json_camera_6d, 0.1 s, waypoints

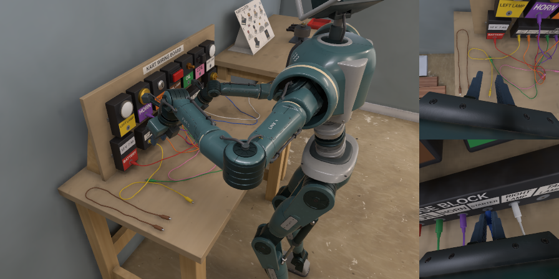R -104 -138 1565, -59 41 69, 48 -51 71, 12. L -164 -2 1033, -36 50 79, 69 -43 59, 28. Base. Camera 882, -1 -81 -59
{"right": {"position": [-0.104, -0.138, 1.565], "rotation": [-0.652, -0.751, -0.106, 0.476, -0.514, 0.714], "gripper": 0.012}, "left": {"position": [-0.164, -0.002, 1.033], "rotation": [-0.634, -0.750, 0.192, 0.687, -0.431, 0.585], "gripper": 0.028}, "base": [0.000, 0.000, 0.000]}

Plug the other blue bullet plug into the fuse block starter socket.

{"right": {"position": [-0.111, -0.140, 1.567], "rotation": [-0.653, -0.749, -0.110, 0.470, -0.515, 0.717], "gripper": 0.000}, "left": {"position": [-0.164, -0.002, 1.033], "rotation": [-0.634, -0.749, 0.192, 0.687, -0.431, 0.585], "gripper": 0.028}, "base": [0.000, 0.000, 0.000]}
